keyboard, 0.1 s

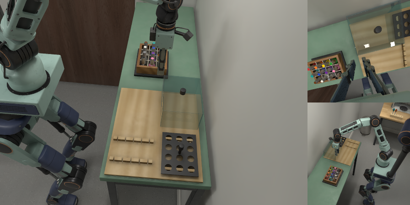R 71 626 723, 0 100 1, -5 1 -100, 27. Camera 779, 5 76 65, 100 -7 0

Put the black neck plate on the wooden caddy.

> d5 s23
